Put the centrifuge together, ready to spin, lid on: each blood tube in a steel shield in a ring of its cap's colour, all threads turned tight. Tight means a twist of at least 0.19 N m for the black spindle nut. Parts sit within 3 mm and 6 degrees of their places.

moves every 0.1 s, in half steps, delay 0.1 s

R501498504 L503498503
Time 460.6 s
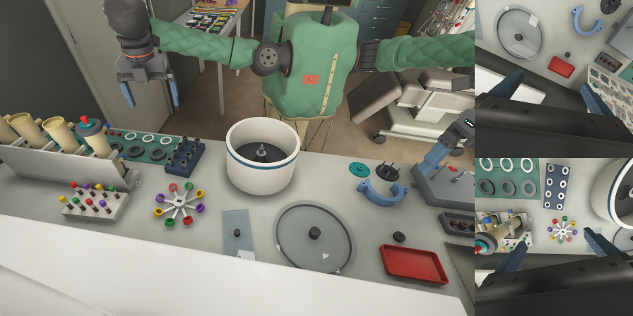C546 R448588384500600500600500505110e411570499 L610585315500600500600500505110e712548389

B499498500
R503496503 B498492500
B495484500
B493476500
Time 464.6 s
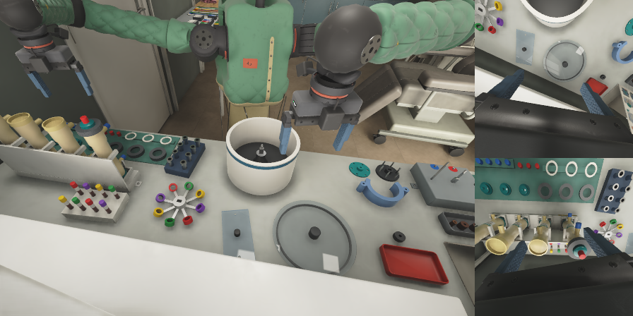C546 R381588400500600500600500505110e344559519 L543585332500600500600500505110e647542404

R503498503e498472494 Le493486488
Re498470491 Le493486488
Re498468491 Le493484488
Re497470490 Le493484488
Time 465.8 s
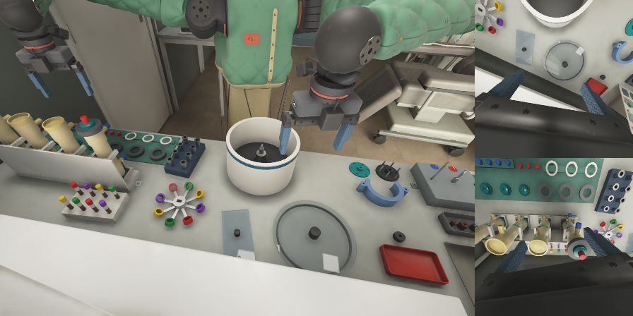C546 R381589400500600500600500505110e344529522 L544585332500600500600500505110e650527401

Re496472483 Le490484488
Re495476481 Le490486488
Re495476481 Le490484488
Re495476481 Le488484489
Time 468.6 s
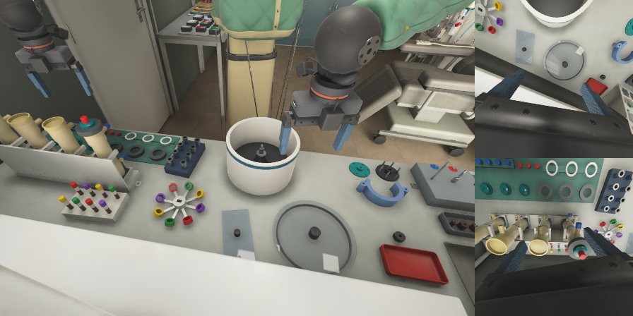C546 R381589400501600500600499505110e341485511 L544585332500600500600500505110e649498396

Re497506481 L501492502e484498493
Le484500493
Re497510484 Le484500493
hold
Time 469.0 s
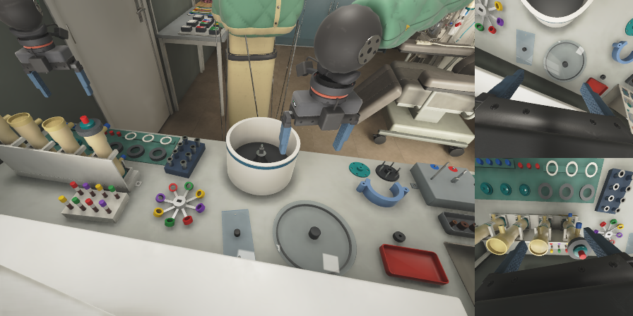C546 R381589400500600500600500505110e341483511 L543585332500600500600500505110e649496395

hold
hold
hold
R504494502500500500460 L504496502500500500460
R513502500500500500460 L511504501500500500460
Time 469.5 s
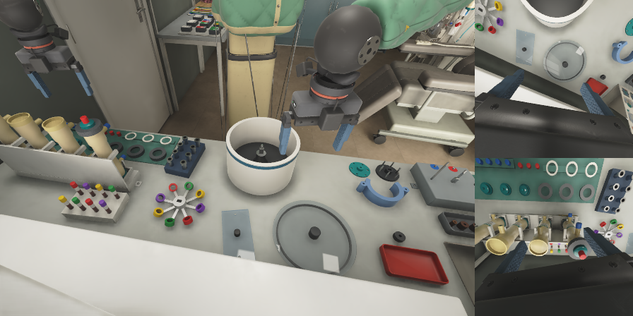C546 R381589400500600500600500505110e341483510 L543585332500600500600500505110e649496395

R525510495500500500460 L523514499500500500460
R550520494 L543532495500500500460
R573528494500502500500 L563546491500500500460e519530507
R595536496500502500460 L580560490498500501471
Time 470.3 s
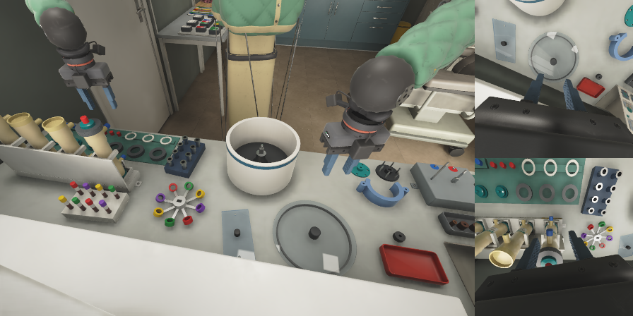C546 R408601397500600500600500503056e341510496 L566604328500600500600500505040e662506402

R579562457500502500500 L588566486e519540513
R571568448500504500500 L586568488e516542513
R567572443 L589570488e519544516
R562572443499504498500 L589568488e513546512
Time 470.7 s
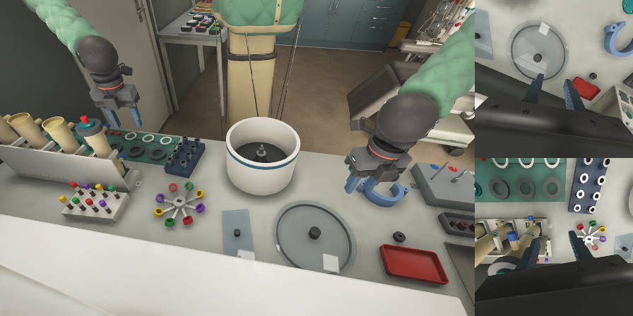C546 R422613389500600501600500501056e346529486 L582617325500600500600500505040e667511405

R559570443 L586564488e510544512
R558570441498504501500 L588566489e505544509
R558572441 L586568490
R558570441498502501500 L585568489
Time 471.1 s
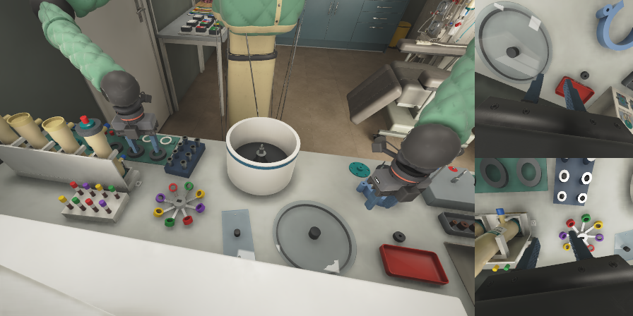C546 R434629376501600501600499499056e356550473 L600632322500600500600500505040e673519409

R559572440497502500500 L586570488
R559570440497504500500 L586572488e490550503
R556568442 L581568487
R554564447500502500500 L573564491
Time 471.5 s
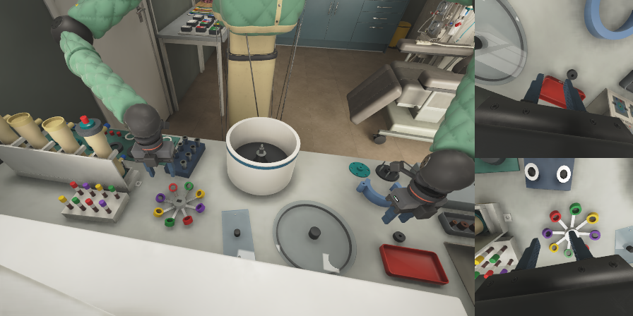C546 R446644363501600500600499496056e368566462 L617647319500600500600500505040e675527413

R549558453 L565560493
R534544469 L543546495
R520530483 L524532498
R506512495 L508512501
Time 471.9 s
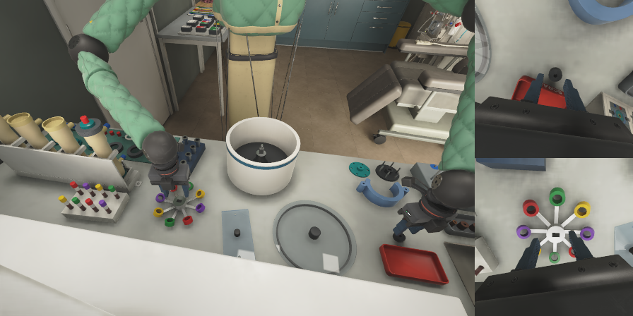C546 R456657353501600501600499496056e380576453 L630660317500600501600500505040e674535415

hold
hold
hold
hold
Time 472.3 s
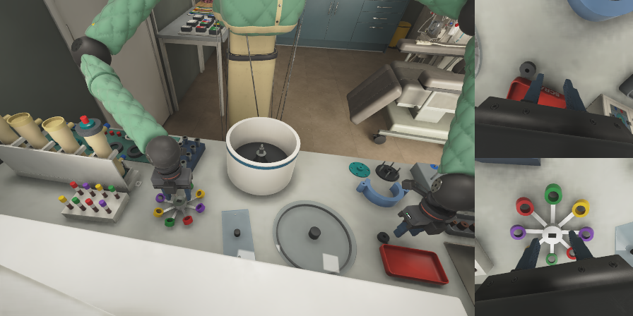C546 R456659353501600500600499496056e381577452 L631662317500600500600500505040e674537415

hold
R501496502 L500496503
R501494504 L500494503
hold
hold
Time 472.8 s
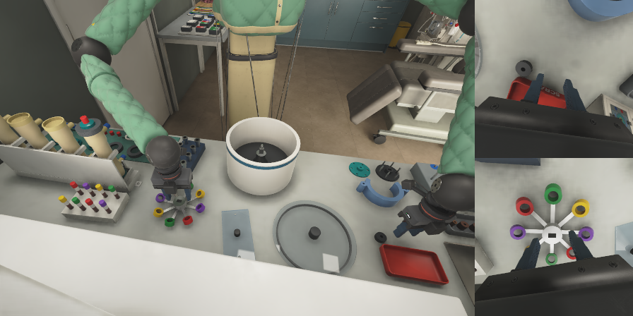C546 R457659353501600500600499496056e381577452 L631662317500600500600500505040e674536415

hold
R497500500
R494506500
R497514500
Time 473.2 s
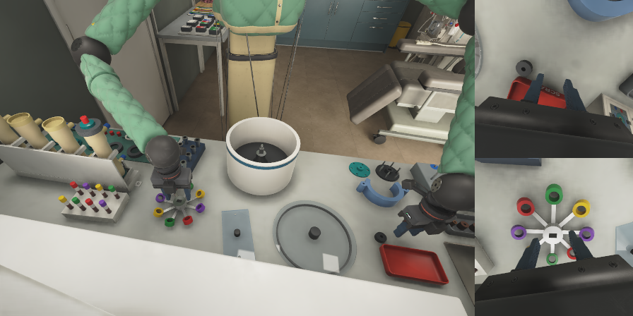C546 R456659353501600500600499496056e381577452 L631661317500600500600500505040e674536415

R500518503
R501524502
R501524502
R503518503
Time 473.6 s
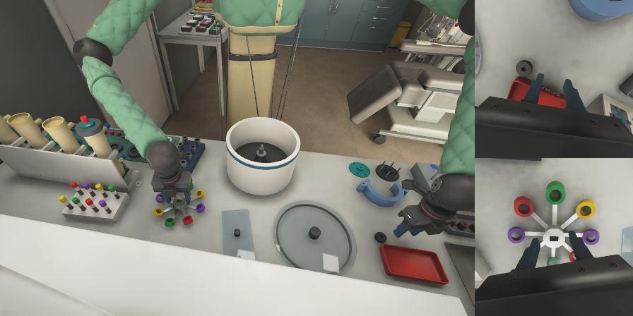C546 R456664352501600500600499496056e382578452 L631661317500600500600500505040e674536415

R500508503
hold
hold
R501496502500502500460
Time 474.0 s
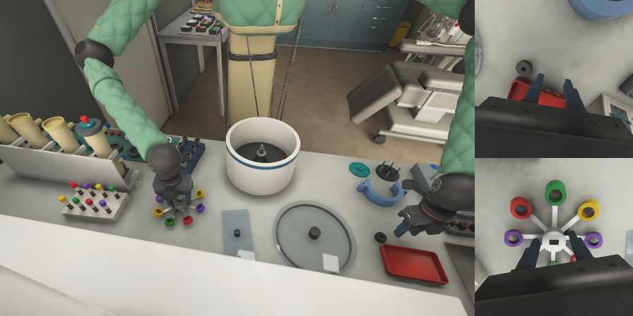C546 R456666353501600500600499496056e383579452 L631661317500600500600500505040e674536415

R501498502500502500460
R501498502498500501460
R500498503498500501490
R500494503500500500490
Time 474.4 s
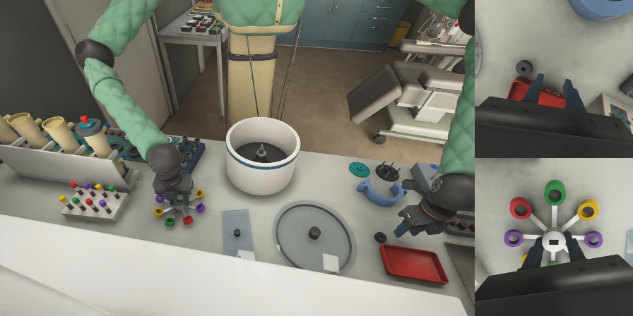C546 R456666352500600500600500495041e383579452 L631661317500600500600500505040e674536415

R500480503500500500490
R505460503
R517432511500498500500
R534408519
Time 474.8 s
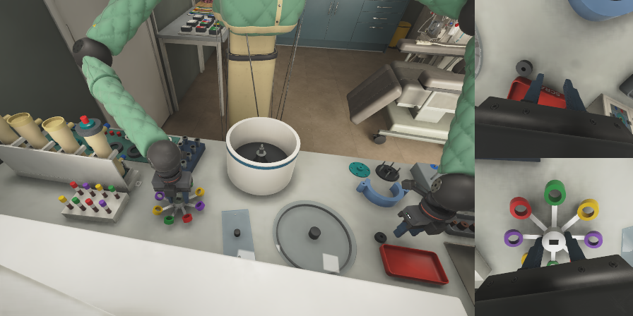C546 R456662353500600500600500495041e382578453 L631661316500600500600500505040e674536415

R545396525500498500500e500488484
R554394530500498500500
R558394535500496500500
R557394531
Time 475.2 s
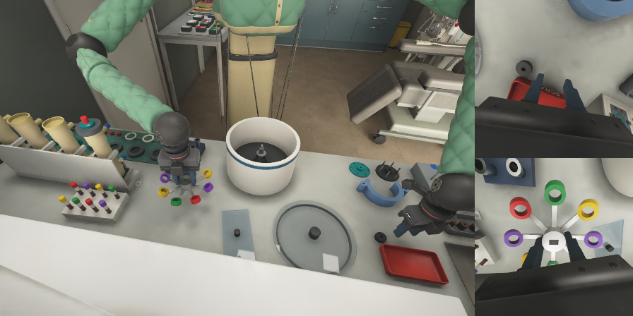C546 R467639359500600500600500497041e379573451 L631661317500600500600500505040e674536415

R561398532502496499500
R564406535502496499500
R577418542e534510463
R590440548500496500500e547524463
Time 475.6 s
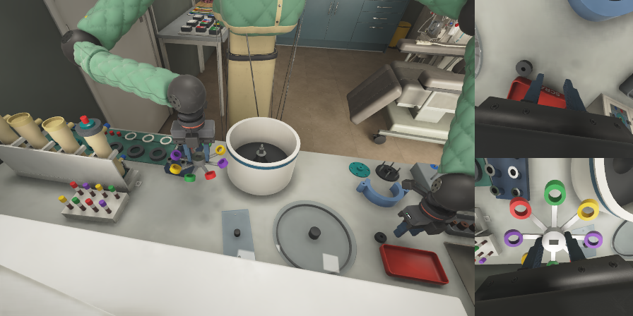C546 R478622365501600500600499499041e380571447 L631661316500600500600500505040e674537415

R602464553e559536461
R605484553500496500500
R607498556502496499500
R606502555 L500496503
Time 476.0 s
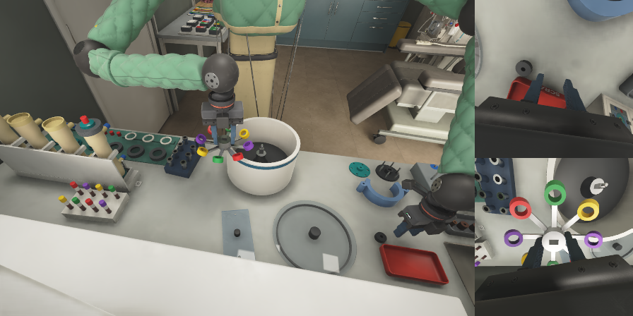C546 R498616375501600500600499502041e389576441 L631662317500600500600500505040e674537415

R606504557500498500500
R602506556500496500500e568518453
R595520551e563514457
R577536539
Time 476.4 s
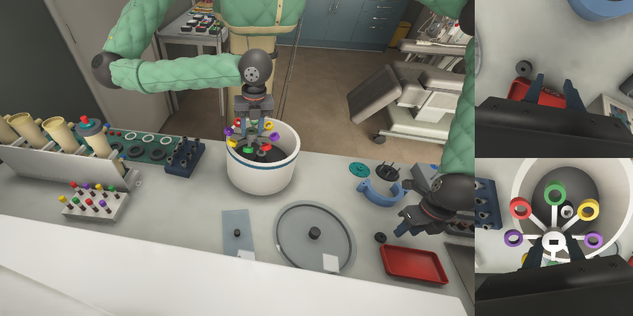C546 R522619387500600500600500504041e405583431 L631661317500600500600500505040e674536415

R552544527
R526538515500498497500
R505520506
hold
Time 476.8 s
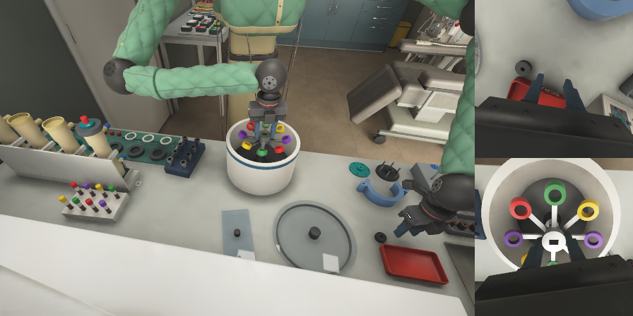C546 R530627391501600501600498505041e411587431 L631662317500600500600500505040e674536415

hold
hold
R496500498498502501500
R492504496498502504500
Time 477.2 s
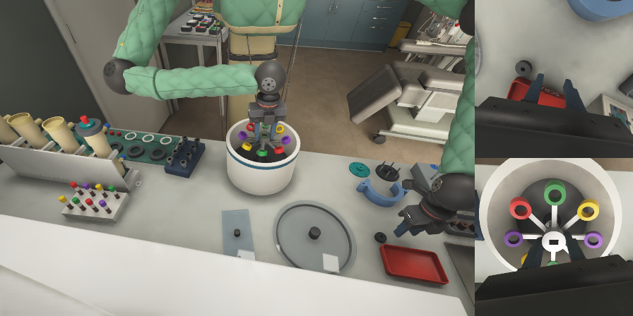C546 R530627391502600501600498505041e411587431 L631662317500600500600500505040e674536415

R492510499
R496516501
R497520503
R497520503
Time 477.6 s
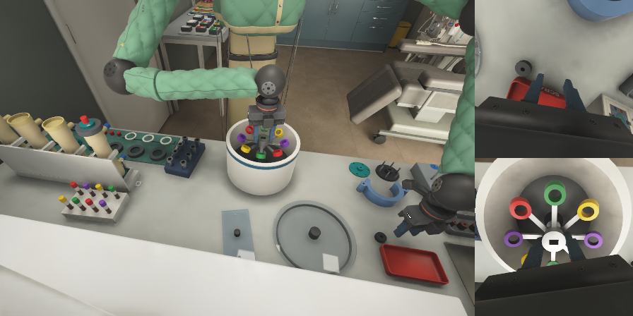C546 R529631390500600500600500504041e411588432 L631662317500600500600500505040e674536415

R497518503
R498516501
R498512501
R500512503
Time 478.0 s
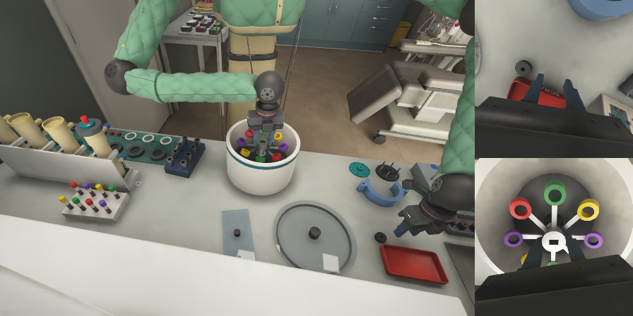C546 R529634390500600500600500504041e410589433 L631662317500600500600500505040e674536415

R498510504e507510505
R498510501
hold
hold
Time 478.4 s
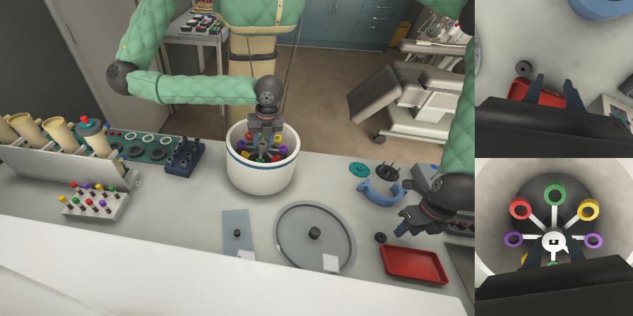C546 R529637390500600500600500504041e411590434 L631662317500600500600500505040e674536415

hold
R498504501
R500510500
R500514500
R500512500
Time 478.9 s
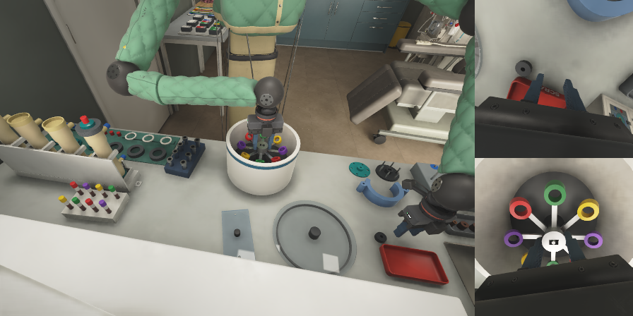C546 R529639390500600500600500504041e411591434 L631661317500600500600500505040e674536415

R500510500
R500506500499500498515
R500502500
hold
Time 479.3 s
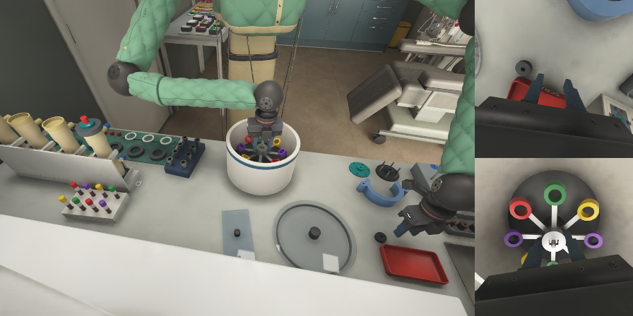C546 R529641390500600500600500504041e411591435 L631662317500600500600500505040e674537415

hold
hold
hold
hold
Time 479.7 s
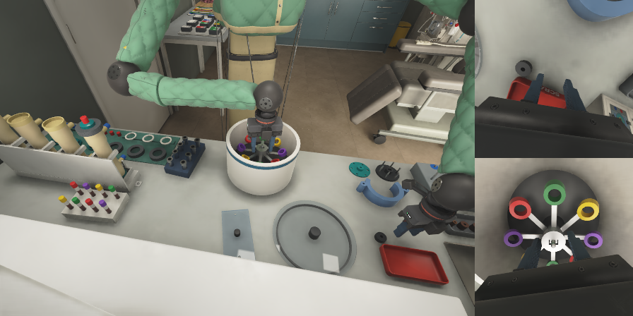C546 R529641390500600500600500504057e411591435 L631662317500600500600500505040e674537415

hold
R498494504 L497494503
R498478504 L490490503e477506485
R497460503 L481484503
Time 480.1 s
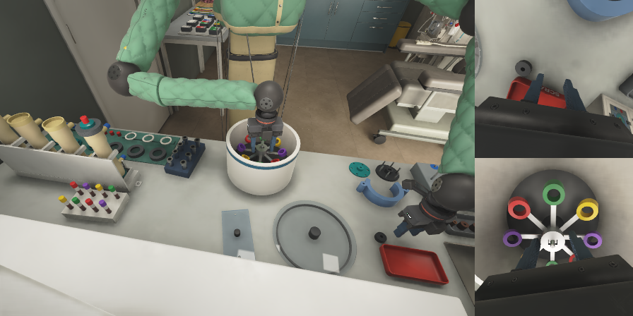C546 R529640390500600500600500504056e411591435 L631661317500600500600500505040e674536415

R494438500 L470468502
R489430499500502500470e497484481 L466456503
R464432491500504500500e479478491 L460460502
R435444482500504500500e456468503 L457480502
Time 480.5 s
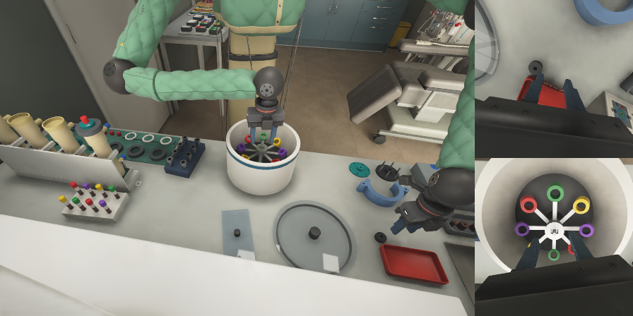C546 R526627389500600500600500503056e408587432 L624655316500600500600500505040e674532413

R406458469500506500500e435458516 L453510503
R394470467500508500500e428456524 L457530502
R385482463500508500500e426456531 L471536503
R385492463500508500500e429456534 L487526503
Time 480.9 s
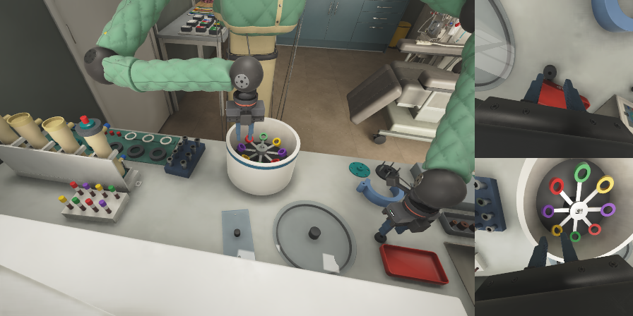C546 R509621383500600500600500499026e397580436 L617659317500600500600500505040e670534411

R388500463500508500500e434460537 L498510501
R387506465500508500500e440462537
R389510465500510500500e449466535
R389514465500510500500e453468534
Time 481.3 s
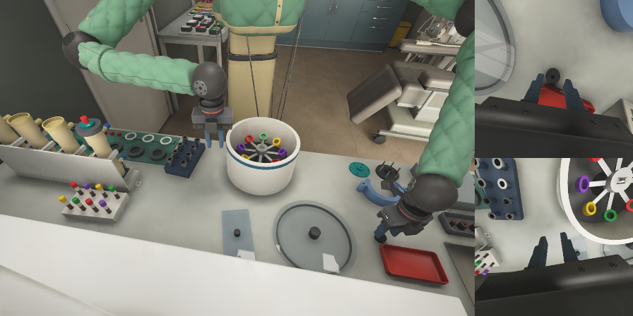C546 R486622375501600500600499493026e382571445 L616661317500600500600500505040e668536411

R389516465500510500500
R389516465500510500500
R391516464498510501500
R391516464498510501500
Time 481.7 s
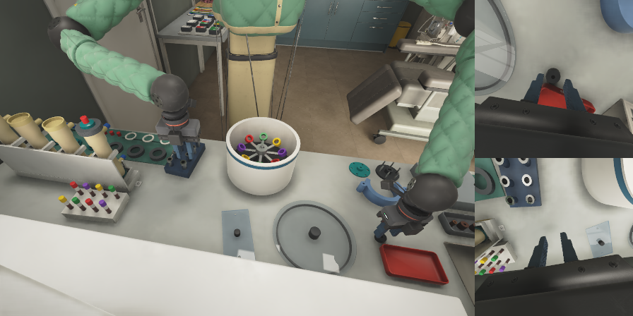C546 R462626368501600500599499486026e371563453 L616661317500600500600500505040e668537410

R389516465500510500500
R391516466500510500500
R392516465498510501500
R391516464498510501500
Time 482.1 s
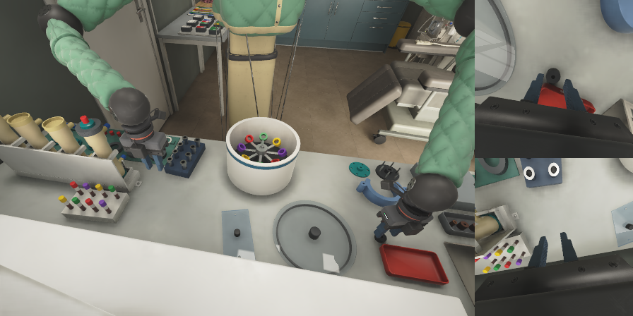C546 R439630360501600500598499479026e364556460 L616661317500600500600500505040e668537410

R391516464500508500500
R391518464500508500500
R395518465498508501500
R395518465498508501500
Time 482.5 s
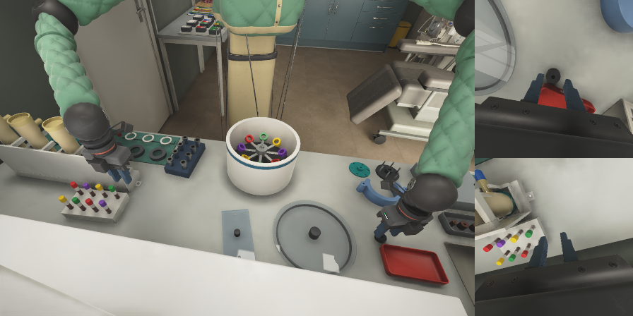C546 R417635352501600500596499473026e360552463 L616661317500600500600500505040e668537411

R392516468500508503500
R387516472498508501500
R393514485498508501500
R399512498500508500500
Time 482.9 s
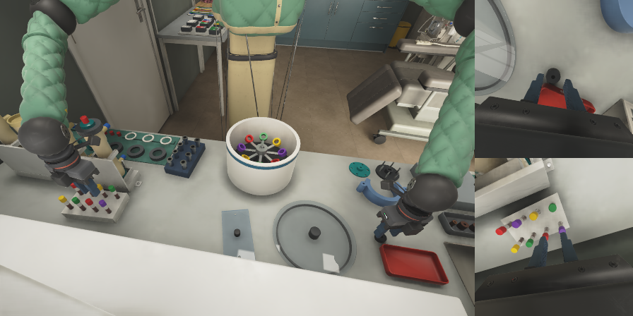C546 R394639345501600500595499467026e359550464 L616661317500600500600500505040e668537411

R428514508
R453516513
R481510511 L503498503
hold
